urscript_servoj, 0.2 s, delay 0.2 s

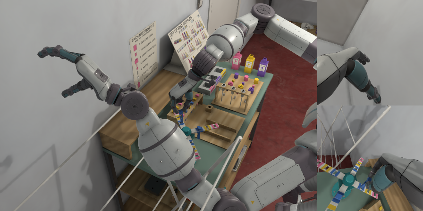R joints 133 16 -100 100 80 -55 45, 684 218 291, -2 -1 -100, 69 72 -2, 5, tips 22 41 153, 23 77 155, 9 56 79. L joints 84 56 -10 88 8 -29 33, 866 667 702, 91 37 -18, -20 0 -98, 119, tips 21 14 152, 30 -130 154, 6 -130 154. Torso joints 439. Camera 232 1080 1158, 42 -63 -65, -85 -53 -4
servoj([2.3248, 0.2723, -1.7397, 1.7385, 1.3959, -0.9532, 0.7830]) # right
rq_move(244) # right
set_thumb([0.022, 0.041, 0.153]) # right
set_index([0.023, 0.077, 0.155]) # right
set_middle([0.009, 0.056, 0.079]) # right
servoj([1.4601, 0.9818, -0.1788, 1.5390, 0.1331, -0.5013, 0.5818]) # left
rq_move(0) # left
set_thumb([0.021, 0.014, 0.152]) # left
set_index([0.030, -0.130, 0.154]) # left
set_middle([0.006, -0.130, 0.154]) # left
set_torso([0.439])

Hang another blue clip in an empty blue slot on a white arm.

servoj([2.3246, 0.2707, -1.7562, 1.7384, 1.3906, -0.9376, 0.7879]) # right
rq_move(255) # right
set_thumb([0.023, 0.050, 0.150]) # right
set_index([0.024, 0.068, 0.152]) # right
